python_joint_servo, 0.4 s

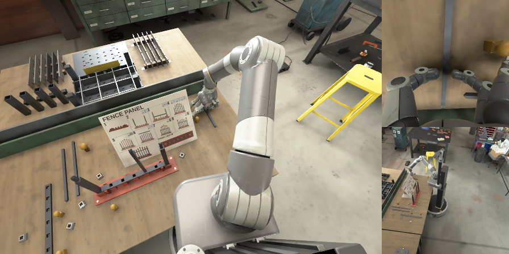R joints 23 62 23 85 -41 46 -103, 662 -67 7, -2 5 -100, -22 97 5, 24, tips 0 -24 157, 30 125 157, 0 23 160, -30 122 159. Torso joints 793. Base. Head -10 58. Camera 8 145 888, 52 -9 -85, -17 -98 0
arm.servo_j([0.410, 1.085, 0.405, 1.492, -0.713, 0.803, -1.804])
arm.gripper.move(0.024)
arm.move_thumb(0.000, -0.024, 0.157)
arm.move_index(0.030, 0.125, 0.157)
arm.move_middle(0.000, 0.023, 0.160)
arm.move_ring(-0.030, 0.122, 0.159)
torso.move(0.793)
base.move(0.000, 0.000, 0.000)
head.move(-0.176, 1.014)

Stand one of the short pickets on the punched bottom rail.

arm.servo_j([0.407, 1.096, 0.400, 1.487, -0.712, 0.794, -1.793])
arm.move_ring(-0.030, 0.125, 0.157)
